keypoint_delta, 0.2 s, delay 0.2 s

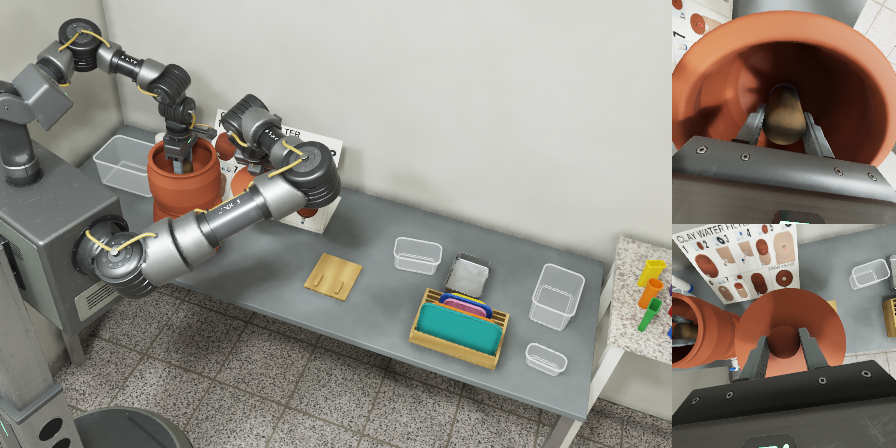R -100 1091 1339, 15 85 51, 96 0 -28, 41. L -344 1233 1500, 0 100 0, -25 0 -97, 48. Base. Camera 1523, 4 68 73, 100 -6 0

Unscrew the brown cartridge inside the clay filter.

R499498499510501498491501504 L500498500547499515451499482 B500500500
